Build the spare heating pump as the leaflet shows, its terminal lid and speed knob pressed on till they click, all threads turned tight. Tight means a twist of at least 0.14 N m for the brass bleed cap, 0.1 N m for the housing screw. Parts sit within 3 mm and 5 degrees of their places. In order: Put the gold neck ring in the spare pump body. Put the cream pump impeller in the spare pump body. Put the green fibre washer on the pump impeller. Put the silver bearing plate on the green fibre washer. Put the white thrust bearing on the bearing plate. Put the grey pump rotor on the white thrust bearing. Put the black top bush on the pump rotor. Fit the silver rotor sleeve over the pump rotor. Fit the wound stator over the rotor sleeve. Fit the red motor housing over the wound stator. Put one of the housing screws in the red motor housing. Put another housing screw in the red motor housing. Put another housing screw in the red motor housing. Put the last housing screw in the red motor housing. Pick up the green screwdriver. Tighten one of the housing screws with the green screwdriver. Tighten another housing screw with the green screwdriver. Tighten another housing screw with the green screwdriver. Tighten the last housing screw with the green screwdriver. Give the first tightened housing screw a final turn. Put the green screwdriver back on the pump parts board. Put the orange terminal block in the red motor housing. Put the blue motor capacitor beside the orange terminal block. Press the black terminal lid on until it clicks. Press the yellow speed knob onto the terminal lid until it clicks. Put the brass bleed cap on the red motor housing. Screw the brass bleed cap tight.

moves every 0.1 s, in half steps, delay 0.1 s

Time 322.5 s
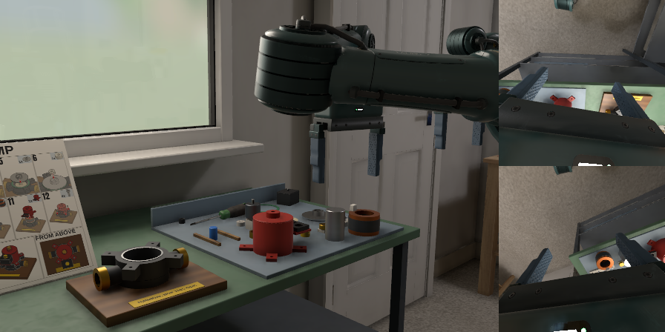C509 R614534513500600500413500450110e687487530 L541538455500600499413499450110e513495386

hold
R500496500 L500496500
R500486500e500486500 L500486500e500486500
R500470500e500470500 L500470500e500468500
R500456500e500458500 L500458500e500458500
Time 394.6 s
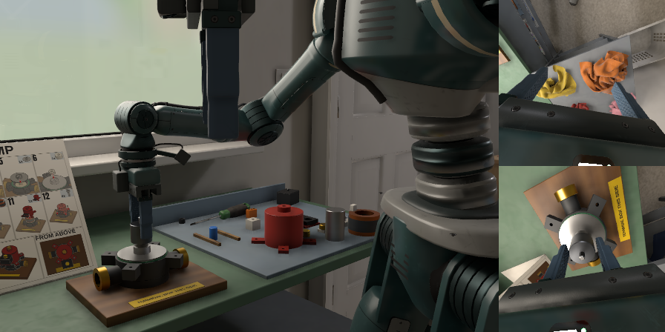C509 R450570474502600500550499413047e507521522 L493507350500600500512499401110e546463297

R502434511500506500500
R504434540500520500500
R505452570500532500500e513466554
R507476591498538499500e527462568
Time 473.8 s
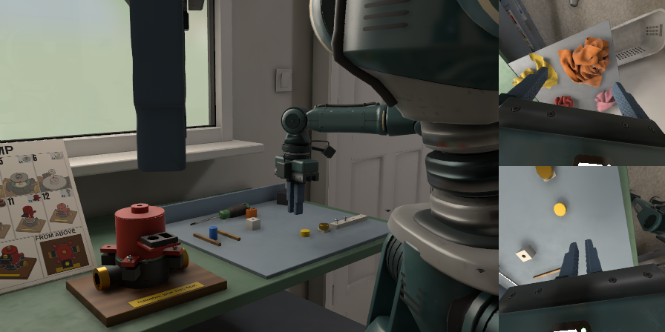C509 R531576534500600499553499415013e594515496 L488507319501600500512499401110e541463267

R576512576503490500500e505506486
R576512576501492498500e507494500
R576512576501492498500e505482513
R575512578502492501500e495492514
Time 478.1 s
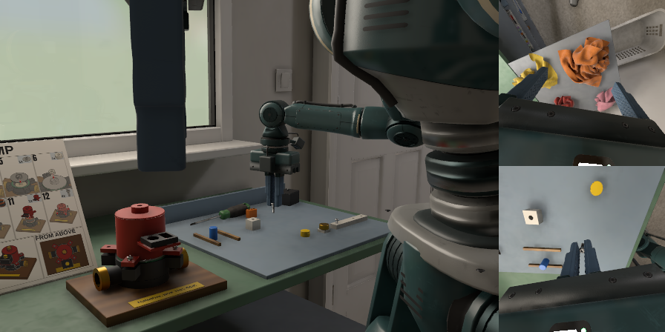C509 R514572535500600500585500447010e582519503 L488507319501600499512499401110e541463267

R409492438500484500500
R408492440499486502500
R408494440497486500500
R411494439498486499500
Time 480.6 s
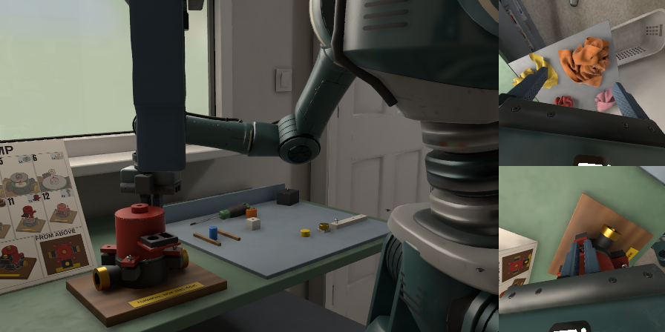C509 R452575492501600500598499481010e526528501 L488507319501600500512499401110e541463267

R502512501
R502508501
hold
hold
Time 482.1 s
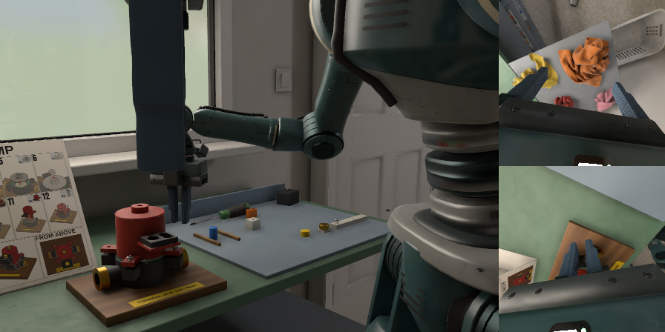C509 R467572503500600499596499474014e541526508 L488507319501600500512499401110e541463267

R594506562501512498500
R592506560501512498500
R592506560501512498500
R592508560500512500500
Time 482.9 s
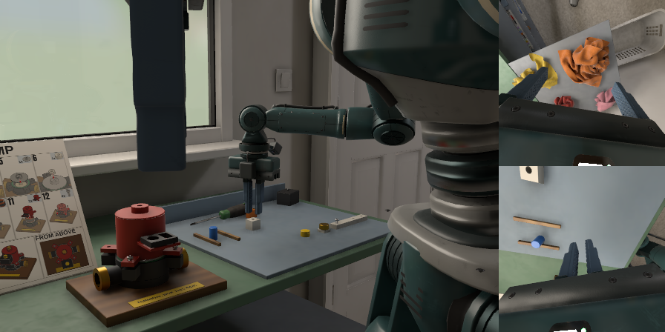C509 R507575529500600499590500457014e578518506 L488507319501600500512499401110e541463267

R592512560501512498500
R592510560500514500500
R592512560500512500500
R592514560500512500500
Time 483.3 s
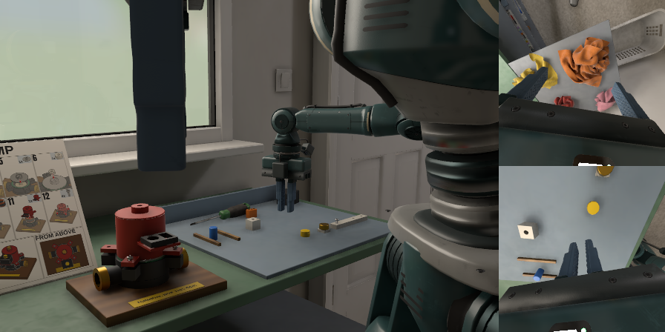C509 R526577542500600499586500448014e589515501 L488507319500600500512499401110e541463267

R592514560501512498500e522492483
R590514559503512500500e508510479
R589518558503512500500e503510485
R577522550500512500500e501502498
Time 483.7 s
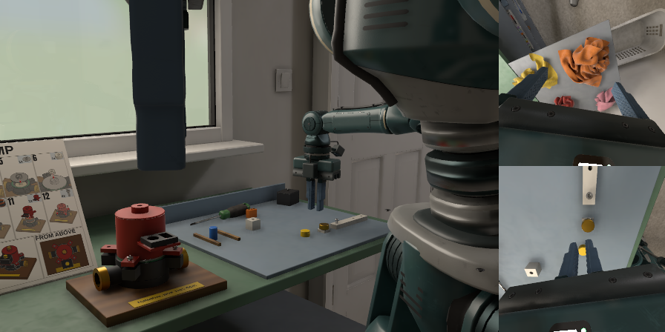C509 R546580555500600500581500441014e593514498 L488507319500600500512499401110e541463267

R564522541500510500500e498498506
R540518526
R516508512501502498500
R503502502
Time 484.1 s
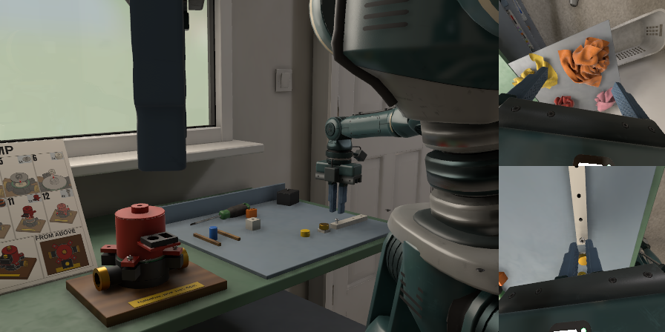C509 R560584563499600500577500436014e593514498 L488507319500600500512499401110e541463267

R500500500
hold
R500506500500500500508
R500520500
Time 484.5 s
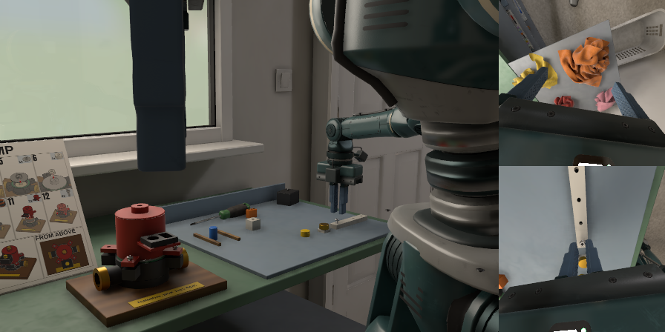C509 R560584564500600500576500435014e593514498 L488507319500600500512499401110e541463267

R498528499
R498528499
R500518500
R502508501
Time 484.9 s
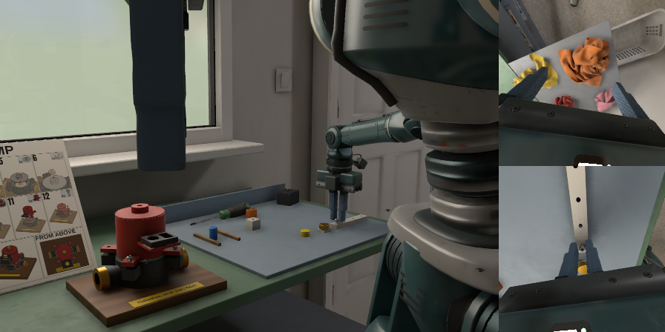C509 R560590563500600500576500435017e591516498 L488507319501600500512499401110e541463267

hold
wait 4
R500500500500500500486
hold
hold
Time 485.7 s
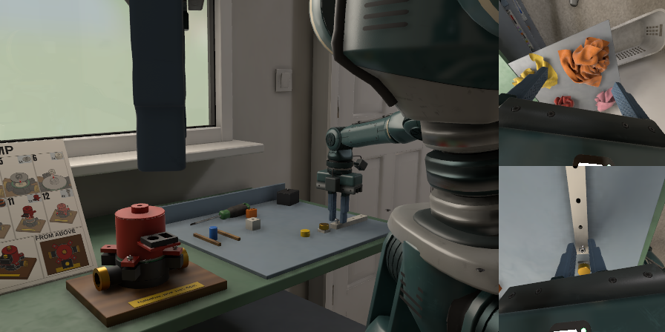C509 R560590564500600500576500435018e591516498 L488507319500600500512499401110e541463267

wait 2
R500500500500500500497
R500490500
R500474500
R487466501500496500500
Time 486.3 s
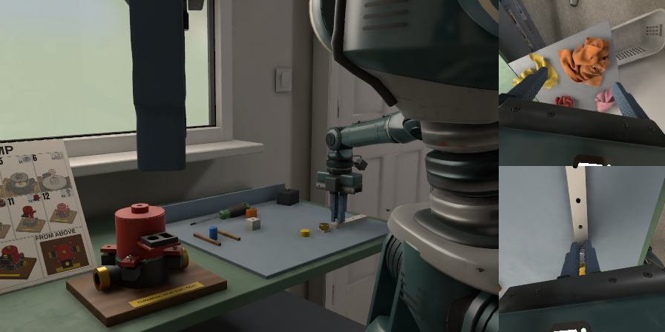C509 R560589564500600500576500436010e591516498 L488507319501600499512499401110e541463267

R465472505500488500500
R438476500500478500500
R417476485500470500500
R406476470500466500500
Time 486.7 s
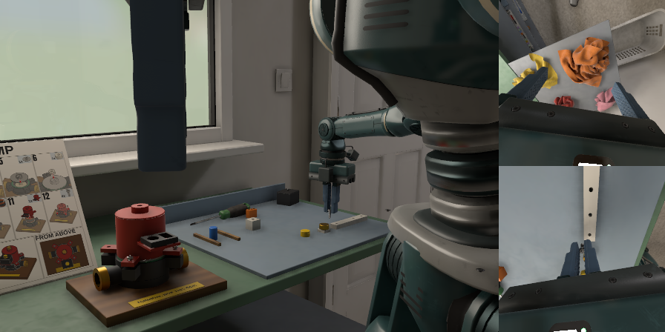C509 R553583564500600500582500442010e591514501 L488507319500600499512499401110e541463267

R403478461500464500500
R402480455499462502500
R401482452499462502500e469506520
R403482451500464500500e463508521
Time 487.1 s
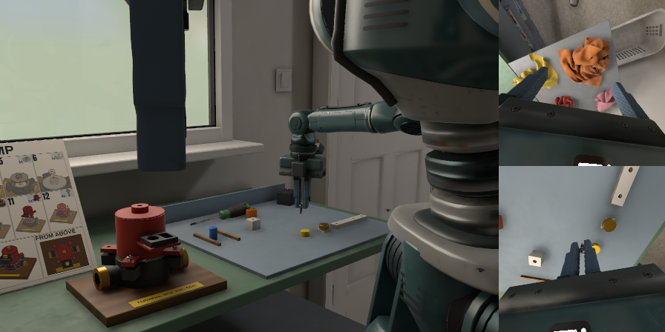C509 R533579556500600500594500466010e586513505 L488507319501600499512499401110e541463267

R404484449500464500500
R404484445499462502500
R404484445499462502500
R406484443500464500500
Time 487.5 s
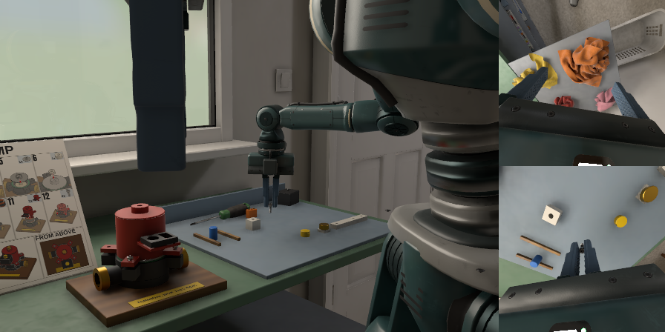C509 R512575546500600500600500492010e578514510 L488507319501600499512499401110e541463267

R407484441500464500500
R408486442498464499500
R410488441497462500500e426498521
R408488440499462502500e424498517
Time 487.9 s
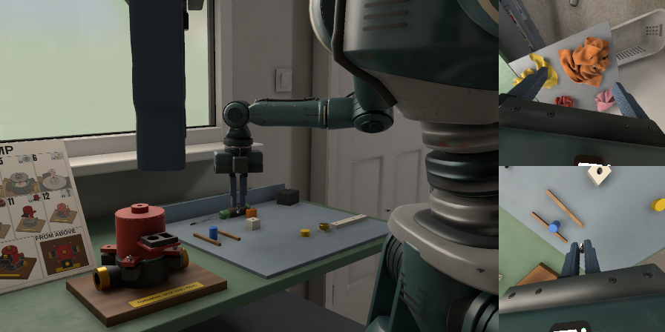C509 R493572533501600500598500519010e565513516 L488507319500600499512499401110e541463267

R409488438499464502500e419496514
R412488438500464500500e415496509
R413490436500464500500e414500500
R411490435499464502500e412508489
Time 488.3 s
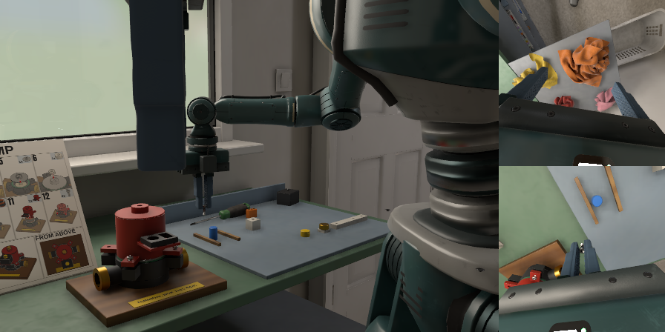C509 R473570520501600500589499546010e548512519 L488507319500600499512499401110e541463267

R413492433499464502500e413514478
R415494430499464502500e413516468
R416494428500462500500e411516459
R417496427500464500500e414516451
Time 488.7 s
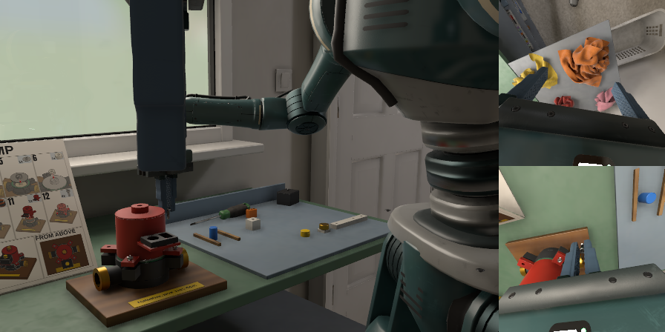C509 R455568506501600499573500568010e529515515 L488507319500600499512499401110e541463267

R421500422499464502500
R429504420499464502500
R439508420500466500500
R459514427500470500500
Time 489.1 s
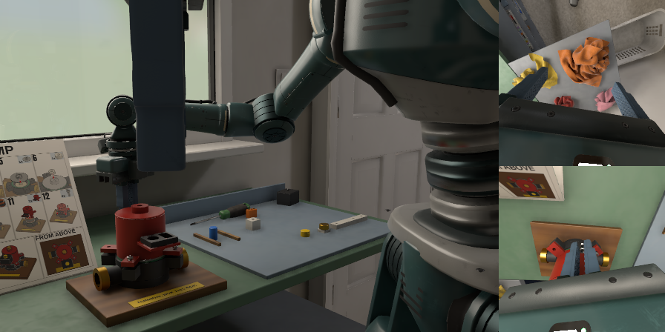C509 R438568490501600499552500585010e511517504 L488507319500600499512499401110e541463267

R484518440499476502500
R499516460499486502500
hold
hold
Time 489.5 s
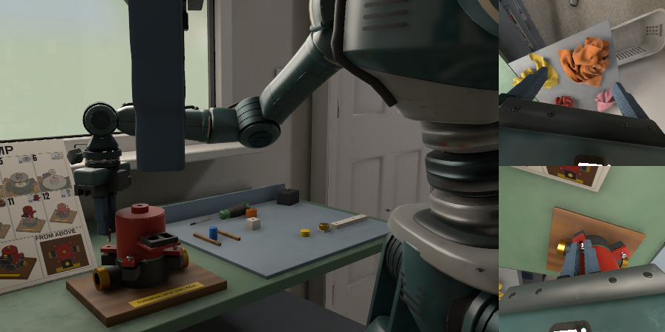C509 R433571477501600499537500593010e505519497 L488507319500600499512499401110e541463267

R500500500500500500500
R500500500
R499502502
R498506503
R499510502
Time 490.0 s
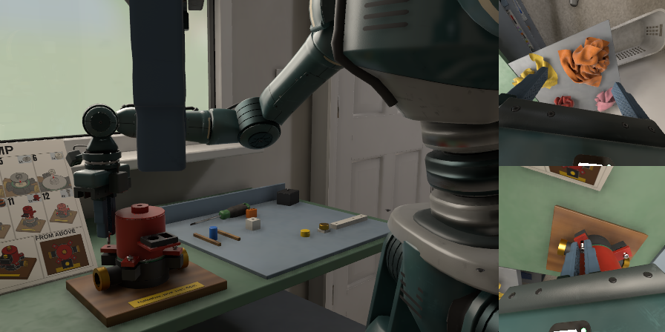C509 R433572477501600499536500593010e504519497 L488507319500600500512499401110e541463267

R500510500
R500510500
R500510500
R501510498
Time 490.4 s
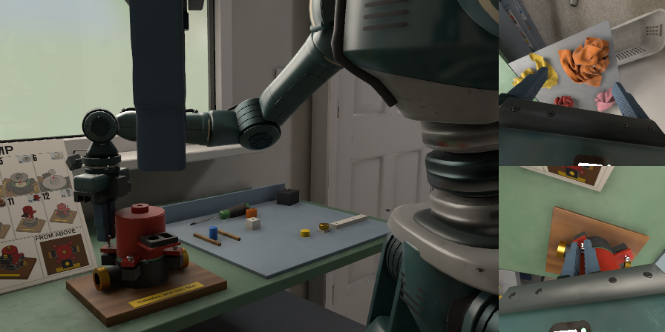C509 R433574477501600499536500593010e505519497 L488507319500600500512499401110e541463267

R501510498
R500512500
R500512500
R500508500
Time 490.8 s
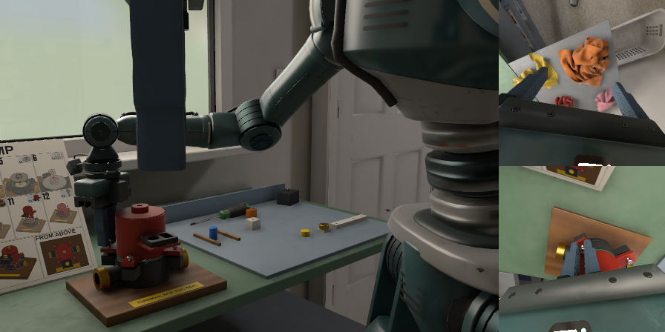C509 R433576477501600499536500593010e505520496 L488507319500600500512499401110e541463267

R500500500
hold
hold
hold
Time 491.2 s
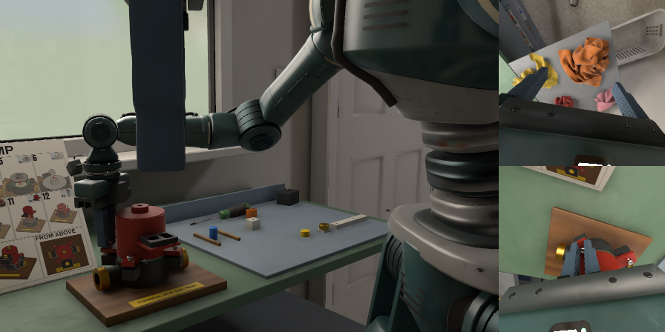C509 R433576477501600499536500593010e505520496 L488507319501600500512499401110e541463267

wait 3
R501500498
R504502498
R504504498
hold
R503504500
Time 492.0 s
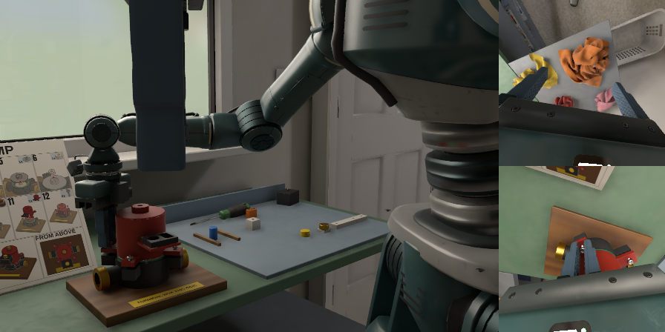C509 R433577476501600499536500593010e505520496 L488507319501600500512499401110e541463267

R502504501
R502504501
R500504500500500500505
R500504500500500500500
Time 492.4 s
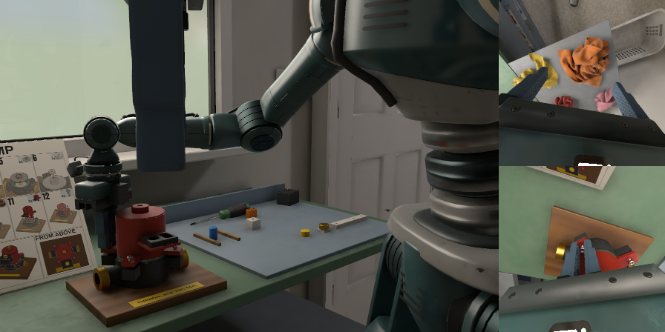C509 R433577476501600499536500593010e505520496 L488507319501600500512499401110e541463267

R501504498
hold
R503502500
hold
R502504501
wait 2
R500500500500500500510
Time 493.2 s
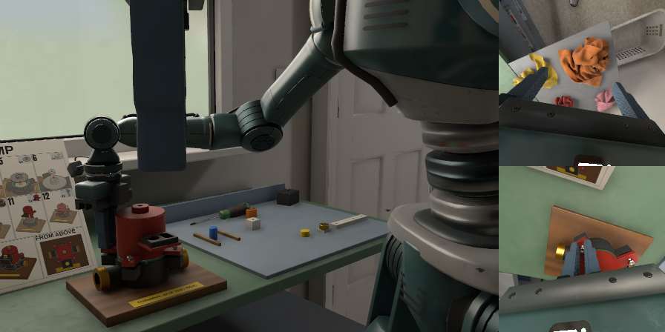C509 R433577476501600499536500593010e505520496 L488507319500600500512499401110e541463267

R500500500500500500504
hold
R500496500
R500488500
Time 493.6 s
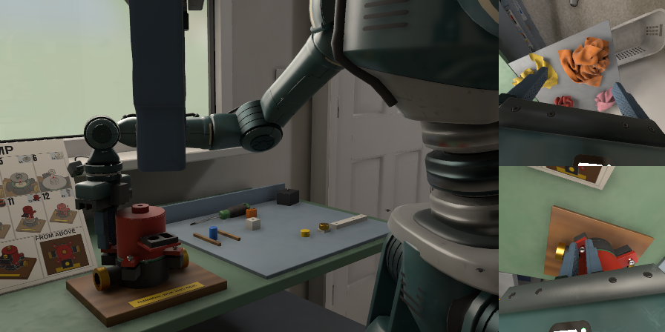C509 R433577476501600499536500593014e505520496 L488507319501600500512499401110e541463267

R498478513
R495470531
R493472551
R491478567
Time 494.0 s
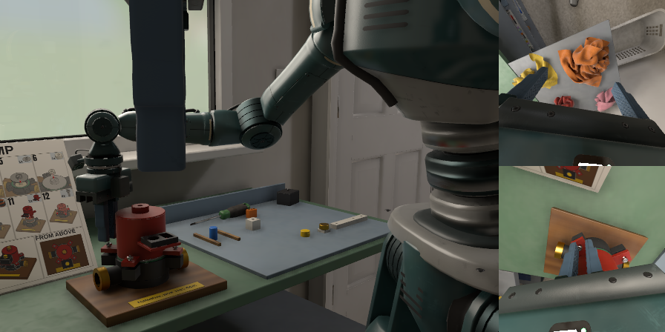C509 R433573479501600499536500593014e505519498 L488507319500600500512499401110e541463267

R494494567
R497510557
R499514536
R500508514
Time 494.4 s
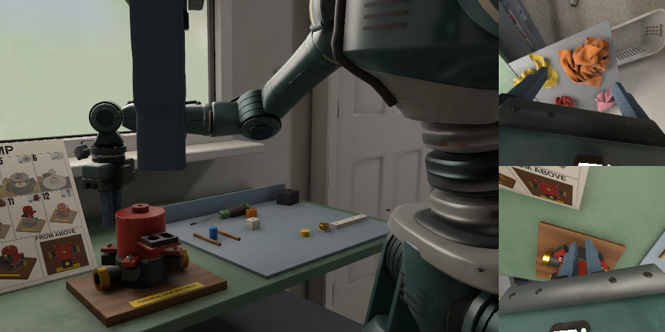C509 R432571492501600499536500593014e506515502 L488507319500600500512499401110e541463267

hold
hold
hold
B497496500
B491491500
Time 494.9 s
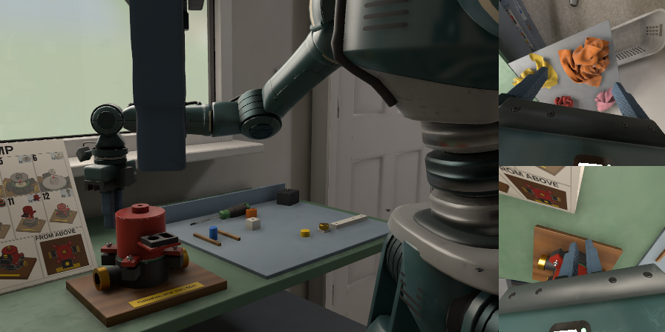C509 R431572494501600499536500593014e506515503 L488507319500600500512499401110e541463267

B484484500
R502500501500500500500 B479478500
B475473500
B471469499
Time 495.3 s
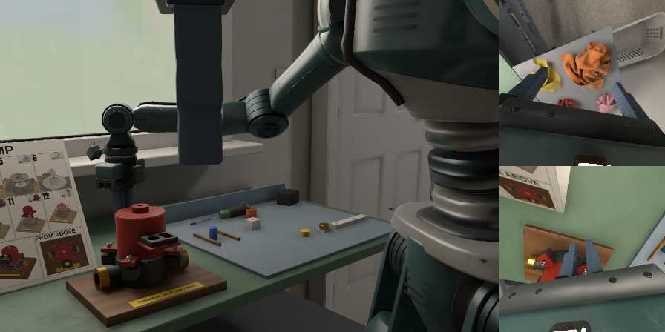C509 R437572501501600500536500593014e511515509 L493507326501600500512500401110e546463273

B468467499
B466465500
B465464500
B466465500
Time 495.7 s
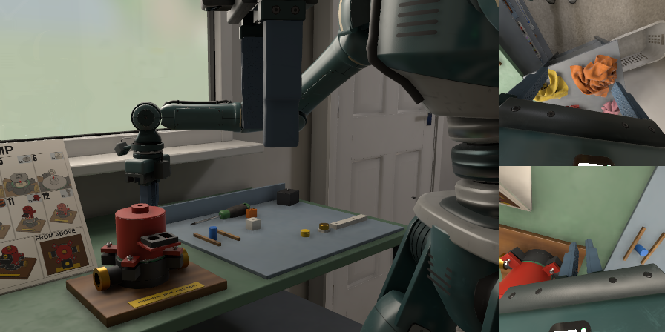C509 R448572516501600500536500593014e522515524 L504507341501600500512499401110e557463289

B467466499
B470469499
B474473500
B479478500
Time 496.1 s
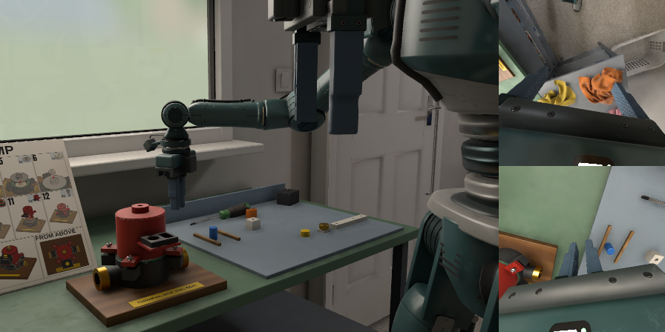C509 R461572532501600499536500593014e535515541 L517507358500600499512499401110e569463305

R498500499 B484484500
B490490500
hold
hold
